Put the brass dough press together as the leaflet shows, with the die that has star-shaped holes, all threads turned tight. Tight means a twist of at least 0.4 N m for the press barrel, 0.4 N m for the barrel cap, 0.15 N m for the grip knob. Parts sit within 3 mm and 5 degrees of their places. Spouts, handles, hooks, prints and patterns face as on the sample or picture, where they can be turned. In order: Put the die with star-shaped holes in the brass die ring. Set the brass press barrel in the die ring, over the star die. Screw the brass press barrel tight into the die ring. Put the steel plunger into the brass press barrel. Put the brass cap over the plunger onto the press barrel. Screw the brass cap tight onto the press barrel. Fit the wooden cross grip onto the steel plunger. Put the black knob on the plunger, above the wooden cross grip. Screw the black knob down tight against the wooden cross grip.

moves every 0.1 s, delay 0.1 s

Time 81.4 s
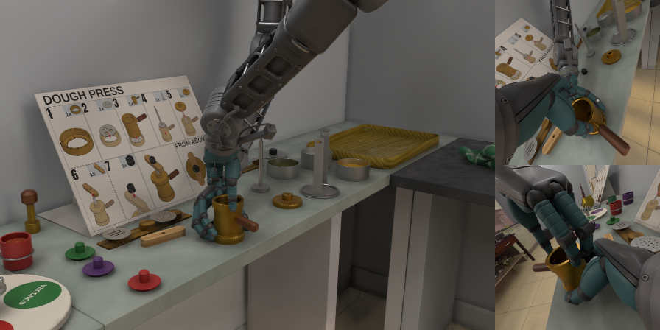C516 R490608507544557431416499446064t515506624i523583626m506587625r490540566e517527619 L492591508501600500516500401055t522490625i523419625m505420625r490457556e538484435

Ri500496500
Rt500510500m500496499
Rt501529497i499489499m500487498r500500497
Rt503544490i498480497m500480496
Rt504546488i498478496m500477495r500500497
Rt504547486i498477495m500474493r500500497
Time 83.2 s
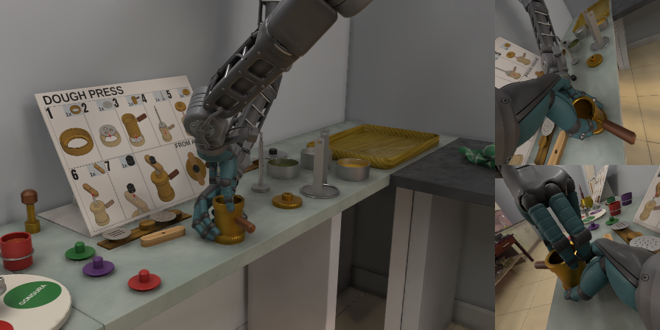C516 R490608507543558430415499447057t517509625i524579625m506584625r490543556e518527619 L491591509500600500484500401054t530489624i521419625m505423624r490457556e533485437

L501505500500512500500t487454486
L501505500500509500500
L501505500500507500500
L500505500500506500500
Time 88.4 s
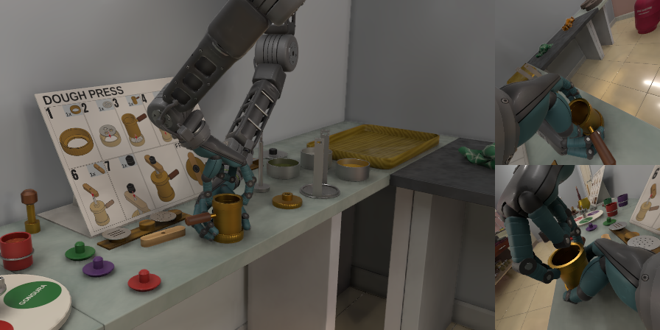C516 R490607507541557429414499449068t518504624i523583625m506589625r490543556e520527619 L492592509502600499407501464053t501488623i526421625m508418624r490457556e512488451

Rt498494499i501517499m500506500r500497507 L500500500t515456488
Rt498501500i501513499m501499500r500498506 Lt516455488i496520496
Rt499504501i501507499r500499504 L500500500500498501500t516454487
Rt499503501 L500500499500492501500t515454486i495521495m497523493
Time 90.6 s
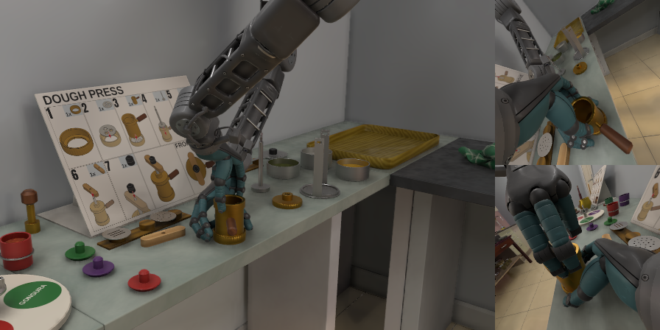C516 R490607507541557429414499449080t515499624i524594626m507594625r490540566e520527619 L492591509501600500459500409061t522494625i524417625m506419624r490457556e528487440

Lt495504500i500496500m500494501r500501505
Lt496498500r500501506
R498498503500499500500 L500498500t497496500r500501505
R495493510500498500500 L500494500r500501504
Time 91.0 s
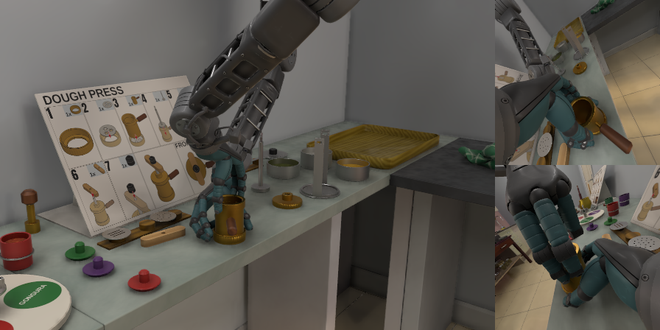C516 R490607507541557429414499449080t515499624i524594626m507594625r490540566e520527619 L492592509501600500459500409076t517500624i524409625m506409625r490459562e528487440

R490486518 L499489500
R486477525501501499500 L499485501
R488471527500505499500 L501486500500499499500
R492466526499512499500 L502491500500497496500
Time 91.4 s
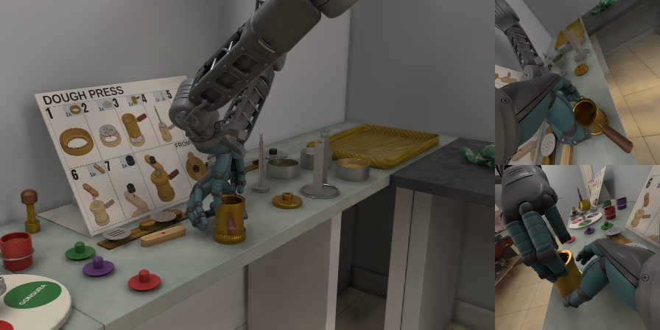C516 R487602513542558430415499448080t515499624i524594626m507594625r490540566e512526630 L492587509501600500459500409073t515497624i524410625m506410625r490460566e529485439

R499465524498517498500 L504495500501495494500
R502464526497519499500e528493537 L505496501501494493500e498498499
R503465530497519499500e545493533 L505495504501492491500
R507467534498519499500 L505494508501490489500
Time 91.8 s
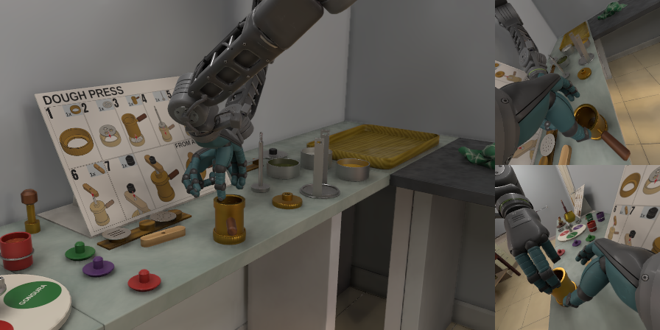C516 R484586525525555420405500470080t515499624i524594625m507594625r490540566e518522652 L494584509509600501466504406073t515497624i524410625m506410625r490460566e529484438

R509469538498520500500 L506494512501488487500
R512471542498520500500 L505493517501488486500
R517474545497519500500 L504493522502488485500
R519478548497517501500 L502494526502487486500
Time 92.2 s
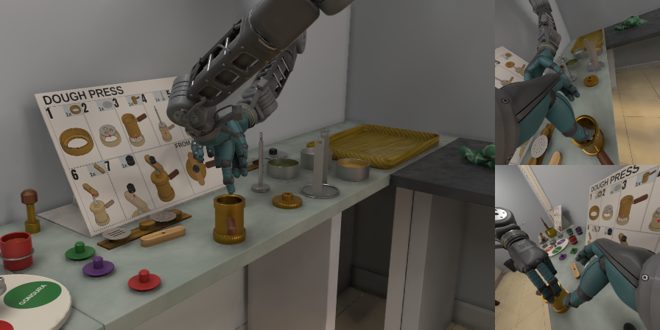C516 R488573541503553415400501497080t515499624i524594625m507594625r490540566e540514664 L497581515527596506483510402073t515497624i524410625m506410625r490460566e527486440

R521482549498516501500 L502495529501487486500
R522485549498515500500 L502496532501488486500
R523489550498514501500 L500497535502488486500e489511513
R525493550497513501500 L500498537502487486500e489511514
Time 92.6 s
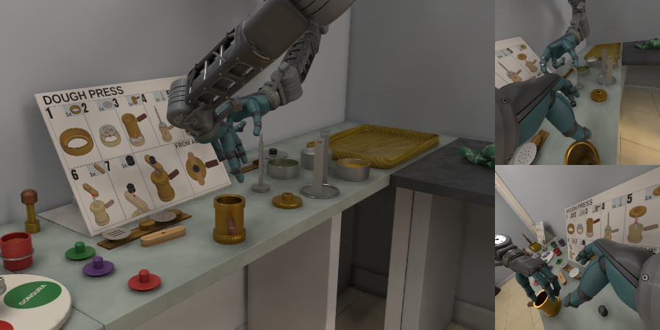C516 R496565562483550415402500519080t515499624i524594625m507594625r490540566e551500677 L498579528545588514504514401073t515497624i524410625m506410625r490460566e524490445

R528496549497511501500 L500498538501487486500
R528500548498510501500 L501499540501487486500
R528504548498509501500 L500500542502487486500
R527508546498507501500 L501502542502487486500
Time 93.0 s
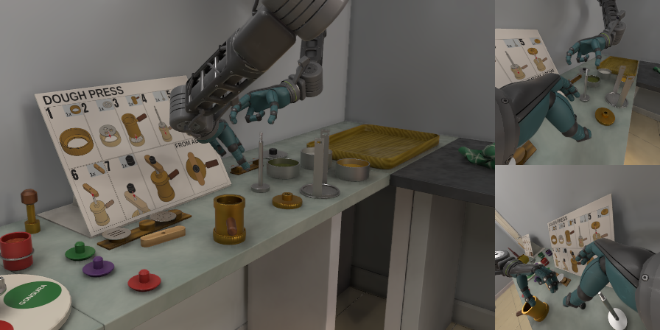C516 R506564583469547417406500535080t515499624i524594625m507594625r490540566e551489686 L499578544558577525525513404073t515497624i524410625m506410625r490460566e520497452

R524511540498504501500 L501503542501487486500e493516522
R518510529498502500500 L501504543501487486500e493515523
R511508518499501500500 L501505543502488486500e496516524
L503506542502488486500
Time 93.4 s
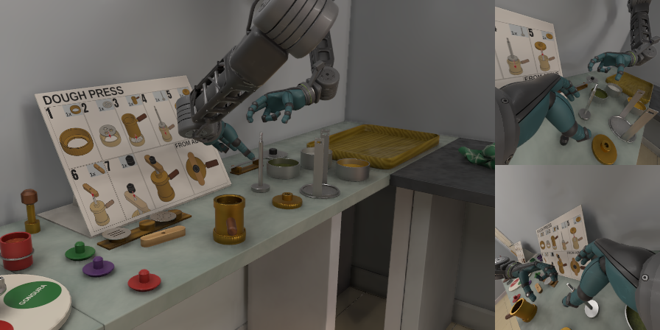C516 R514567597465544418408500539080t515499624i524594625m507594625r490540566e550485689 L499578560566566536542508409073t515497624i524410625m506410625r490460566e518501459

L504506537501488488500
L503506529501490490500
L502505519501493493500
L501502510
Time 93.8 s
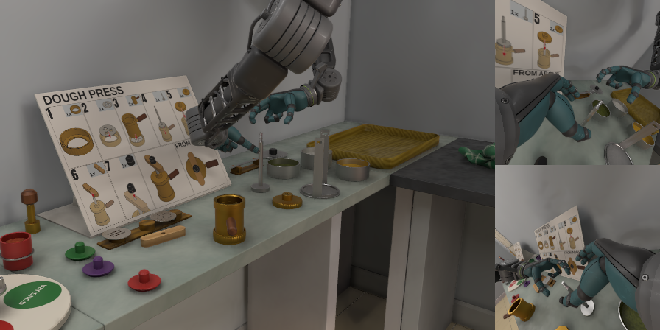C516 R515568598464544418408500540080t515499624i524594625m507594625r490540566e549485690 L501580577570551550557501418073t515497624i524410625m506410625r490460566e519509470

hold
hold
hold
L504501502t500487500i500511500m500511500
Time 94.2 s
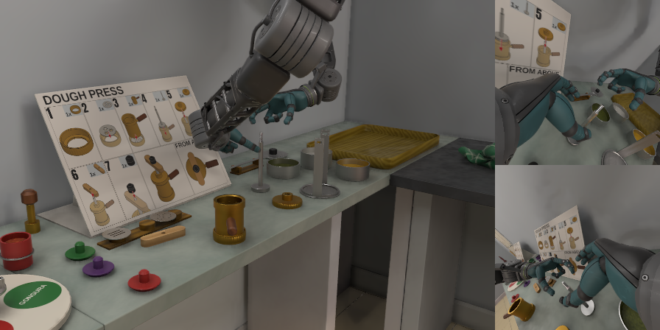C516 R515568598464544418408500540080t515499624i524594625m507594625r490540566e549485690 L501581579570550551559500419073t515497624i524410625m506410625r490460566e519510470

L507502504t500486500i500512500m500512500
L512504507500501501500t500487500i500512500m500512500
L513504508t500490500i500512500m500512500
L514504509t500491500i500511500m500511500
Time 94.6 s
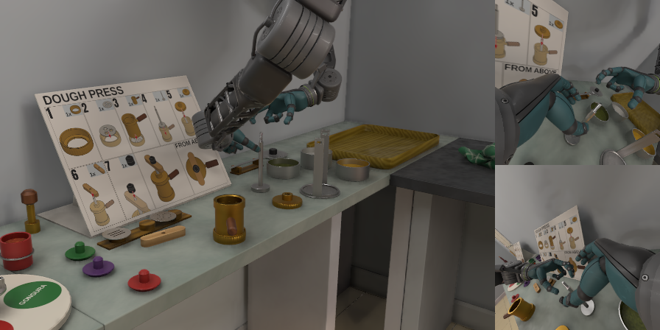C516 R515568598464544418408500540080t515499624i524594625m507594625r490540566e549485690 L504582581570551550558501419045t515483624i524423625m506423625r490460566e521511471

L512504509t500492500i500505500m500505500e501502504
L511504508t500498500i500503500m500503500
L508503506t500498500
L505502503t500495499i500504499m500504499
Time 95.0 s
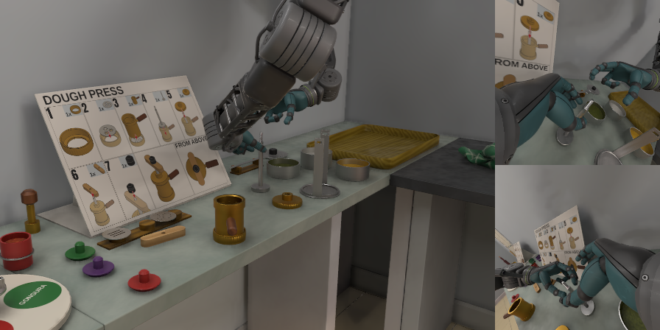C516 R515568599464544418408500540080t515499624i524594625m507594625r490540566e549485690 L509583584570551550558501419029t515475624i524431625m506431625r490460566e521512472

Lt500498500i500501500m500501500
Lt500493499i500504500m500504499r500500499
Lt499501500i500499500m500499500r500500501
Lt499498500i500505500m500504500
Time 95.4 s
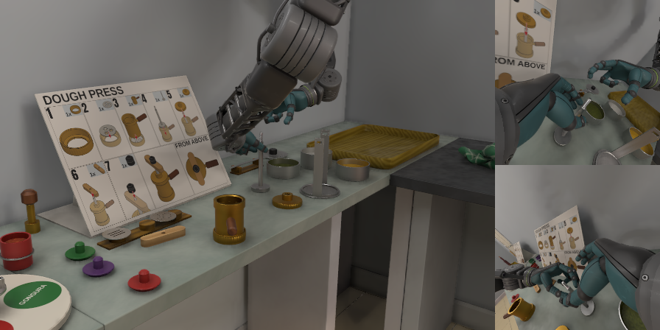C516 R515568598464544418408500540080t515499624i524594625m507594625r490540566e549485690 L510583585570551550558501419022t516472624i524434625m506434625r490460566e522512473

Lt500498501r500500501
Lm500504500
Lt500497500i500505500m500504500
Lt500496500i500505500m500504500
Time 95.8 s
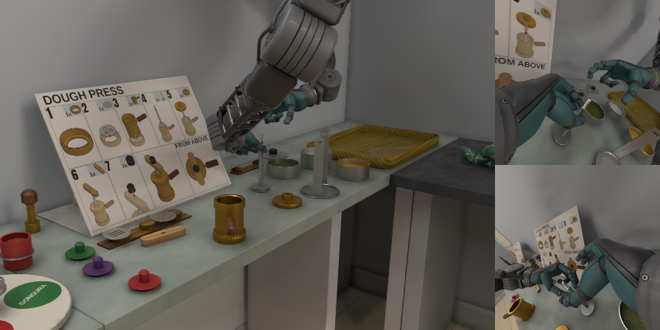C516 R515568598464544418408500540080t515499624i524594625m507594625r490540566e549485690 L510583585570551550558501419015t515469624i524439625m506438625r490460567e522512473

Lt500496500i500505500m500504500
Lt500496500i500505500m500504500
Lt500501500i500501500m500504500
Lm500505500
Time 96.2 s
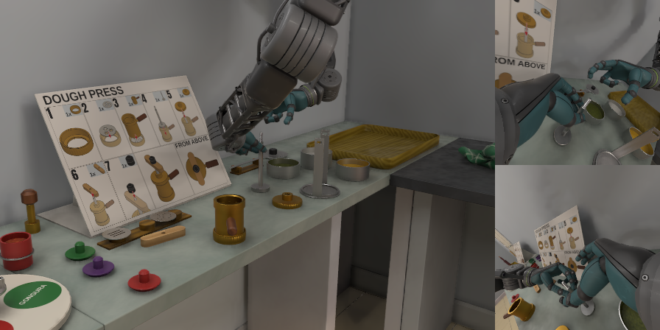C516 R515568598464544418408500540080t515499624i524594625m507594625r490540566e549485690 L510583585570551550558501419008t515466625i524443626m506443625r490460567e522512473

Lt500495499i499504499m500501500
Lt501485496i499508498m500503498r500500498
Lt502478492i498511496m500506496r500500497
L500499500t502477491i497512495m500509495r500500497
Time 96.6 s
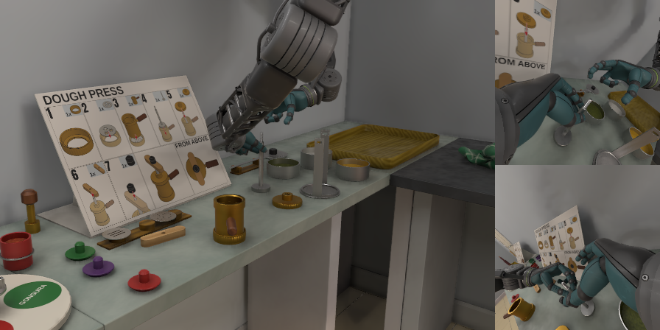C516 R515568598464544418408500540080t515499624i524594625m507594625r490540566e549485690 L510583585570551550558501419006t515465625i524445626m506445625r490460565e522512473

L500494500i497513495m499509495r500500497
L500486500i497513495r500500497
L499477497r500500497
L497471492t505479492r500500497
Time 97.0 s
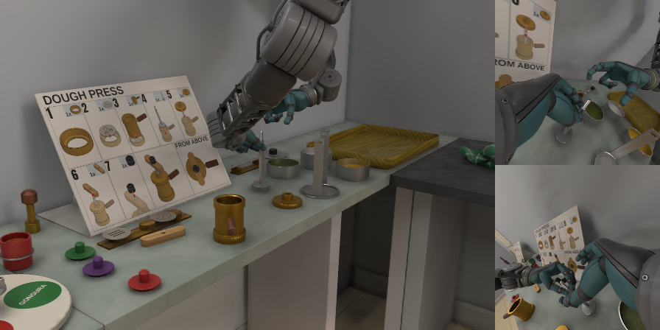C516 R515568598464544418408500540080t515499624i524594625m507594625r490540566e549485690 L510581585570551550558501419004t514464624i525445626m506445625r490460562e521511471

R500500500 L494468480e493479473
L491467469r500499497e497475467
L489471458e504475464
L489476453e511477465
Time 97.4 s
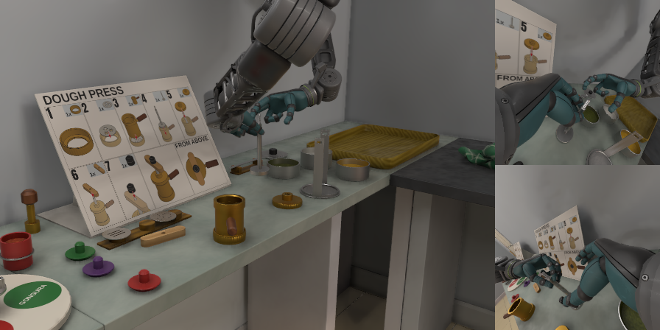C516 R515568599464544418408500540080t515499624i524594625m507594625r490540566e549485690 L507567575570551550558501419004t514464624i525445626m506445625r490459558e519500457

L489481450r500499499e515478468
L488484448e517479471
L487488447e518480475
L487490447i496513495r500499499e517482478
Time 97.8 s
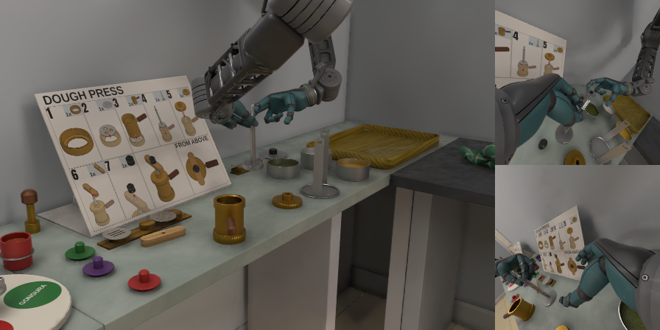C516 R515568599464544418408500540080t515499624i524594625m507594625r490540566e549485690 L503560554570551550558501419004t514464624i525445626m506445625r490458557e527491444

L488493447500500499500e516483481
L488494447e514484484
L488495447e513486487
L487497447500500500500e510487489
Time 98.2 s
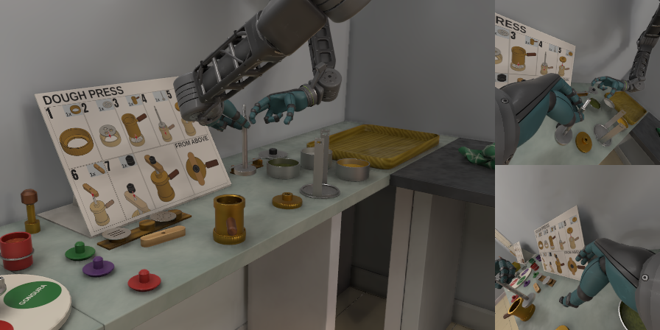C516 R515568599464544418408500540080t515499624i524594625m507594625r490540566e549485690 L498557532570550551559500419004t514464624i523445626m505445625r490457556e533485437

L487499449e508489491
L488500452e505492494
L491502464e501496498
L493504476500501500500
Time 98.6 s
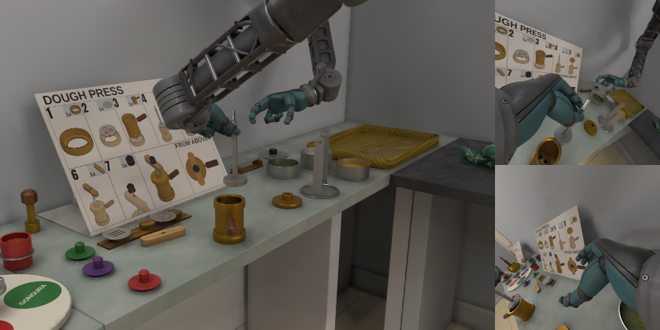C516 R515568598464544418408500540080t515499624i524594625m507594625r490540566e549485690 L493557512570551551559500419004t514464624i523445626m505445624r490457556e536481434

L496503489
hold
Lt506479492i498514494m500508497
hold
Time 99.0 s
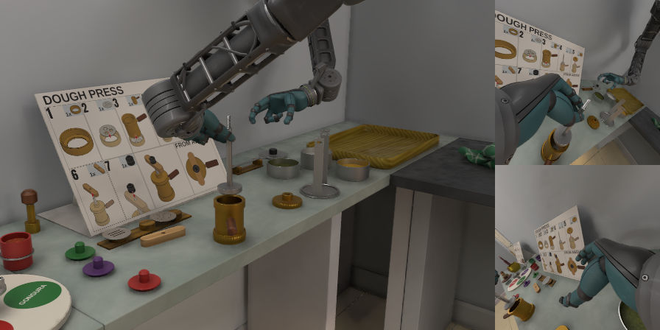C516 R515568599464544418408500540080t515499624i524594625m507594625r490540566e549485689 L491558507570551550558500419004t514464624i523445626m505445624r490457556e535481435

L499501500
L499505500499500501500
L500510500498500502500
L500513501498500502500
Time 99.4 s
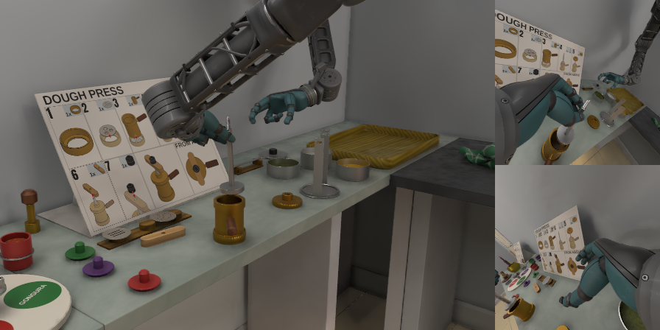C516 R515568599464544418408500540080t515499624i524594625m507594625r490540566e549485689 L491560507570552550558500419004t515464624i524445626m506446625r490457556e535482435

L500514500
L500517500
L500522499
L503530502
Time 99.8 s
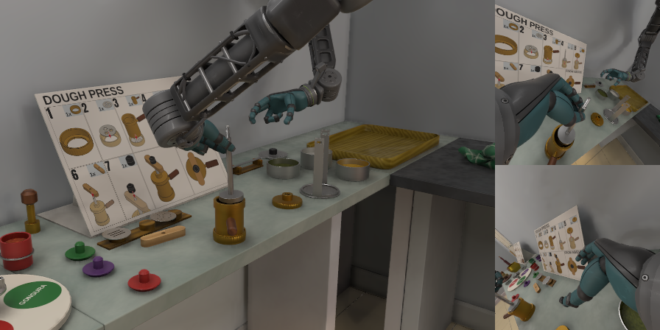C516 R515568598464544418408500540080t515499624i524594625m507594625r490540566e549485689 L491564507569553549558500419004t518464624i525445626m506446625r490457556e534484437

L505534504t497479492i496514494
L506534503e491516513
L507531500t494483493i498508496m500508496
L500520499i498506498m500510495
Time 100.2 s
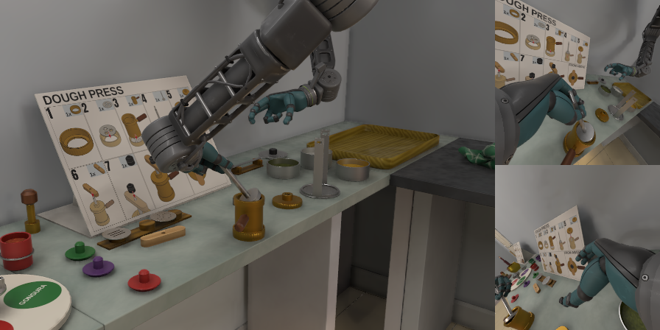C516 R515568599464544418408500540080t515499624i524594625m507594625r490540566e549485690 L491576508569553549558500418000t520460623i523451624m506445625r490457556e531491442

L498513499t496485494
L499508500
Lt494485494i499508496
hold
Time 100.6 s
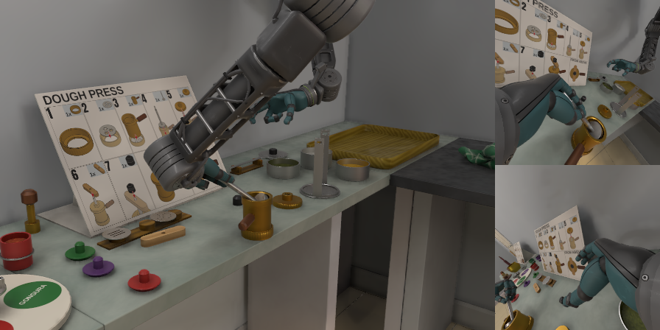C516 R515568598464544418408500540080t515499624i524594625m507594625r490540566e549485690 L491581507569553549558500419000t521460623i522449625m507445625r490457556e529494445

hold
L504498501498500505500t492485494
L505493502496500510500
L507491502496500512500
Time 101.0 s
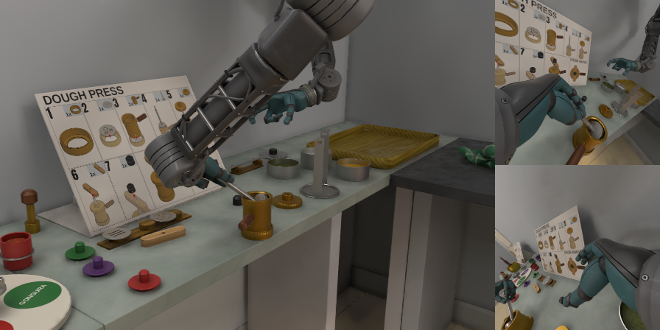C516 R515568599464544418408500540080t515499624i524594625m507594625r490540566e549485690 L492580508566558548558502418000t520460623i523450624m507445626r490457556e532492442

L507491502496500512500i498507497
L507491502496500512500t493485494
L507491502496500512500
L507492502496500512500
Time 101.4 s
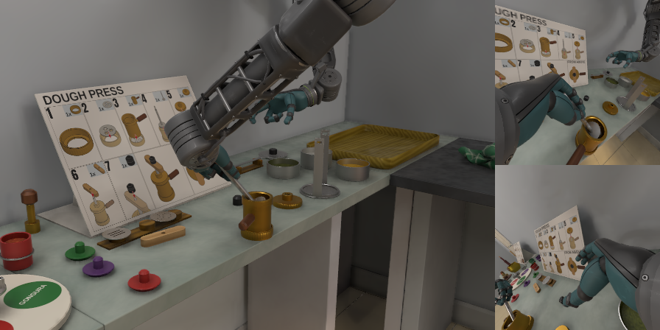C516 R515568599464544418408500540080t515499624i524594625m507594625r490540566e549485690 L494578509556570544557506418000t519461623i523451624m507445626r490457556e537488438

L508492502496500512500
L509493502496500512500e514486490
L508494502497500512500m499512493
L504496501
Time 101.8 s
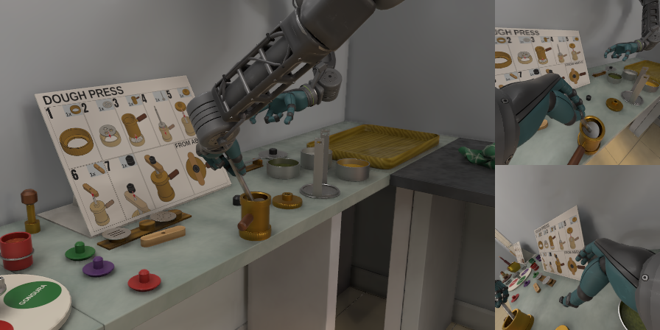C516 R515568599464544418408500540080t515499624i524594625m507594625r490540566e549485690 L498575510541582540556512418000t518461624i523451624m507444626r490457556e545481432

L502498501
L500499501500501500500
L499499500
hold
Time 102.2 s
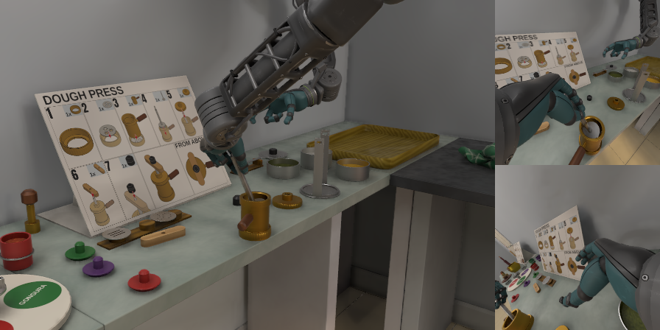C516 R515568599464544418408500540080t515499624i524594625m507594625r490540566e549485690 L498575510540583539555513417000t518461624i523451624m508444626r490457556e546481432

L500499500499500501500
L505499502498500506500
L510498503496500510500
L512498503496500513500
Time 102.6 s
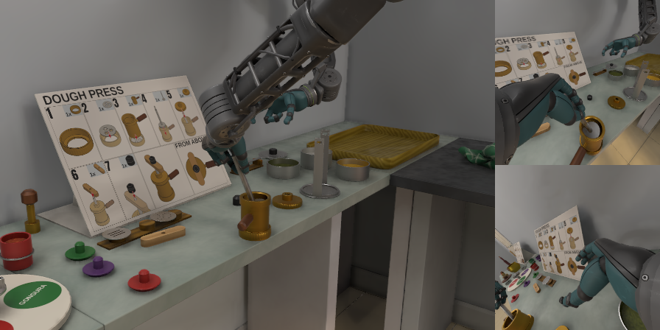C516 R515568599464544418408500540080t515499624i524594625m507594625r490540566e549485690 L500575511534587537554514417000t518461624i523451624m508444626r490457556e549480431

L512497504496500514500
L512498504496500513500t493485494
L512499504495500513500
L512500504495500514500
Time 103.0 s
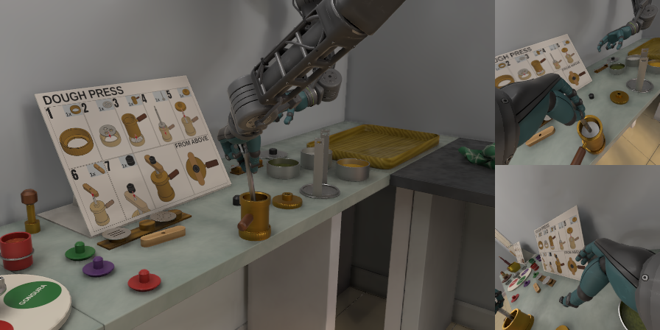C516 R515568599464544418408500540080t515499624i524594625m507594625r490540566e549485690 L504575512516594531551519416000t517461624i523451624m508444626r490457556e555476429

L512500503496500513500
L508499502498500508500
hold
Lt498485495m497515492
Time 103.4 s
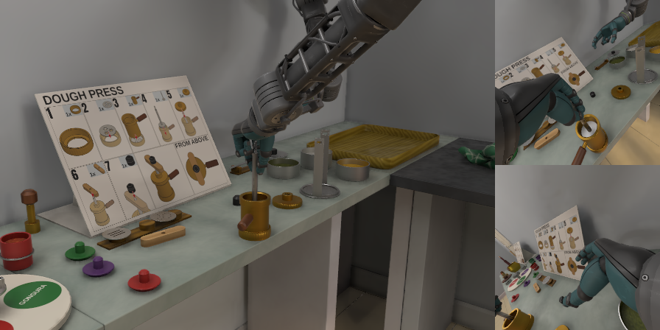C516 R515568599464544418408500540080t515499624i524594625m507594625r490540566e549485690 L507575513504596528548522415000t514461624i523453623m508443626r490457556e559475429

hold
L500500500
L500502500t501484494i499505498m498516491
L500504500
